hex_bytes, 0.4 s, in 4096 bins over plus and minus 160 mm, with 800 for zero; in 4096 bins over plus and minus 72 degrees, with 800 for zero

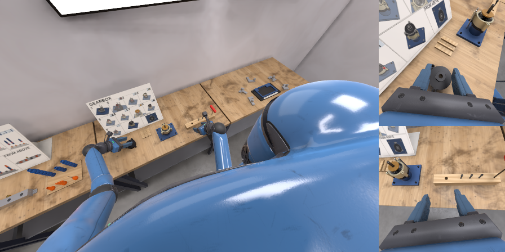R 64 745 433, -39 77 51, 80 0 61, 60. L -433 816 358, 47 68 56, 77 -1 -64, 50. Base. Camera 881, 0 86 51, 100 0 0

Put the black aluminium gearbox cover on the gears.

8008008008008008005B97A480385F80080080076B800800800
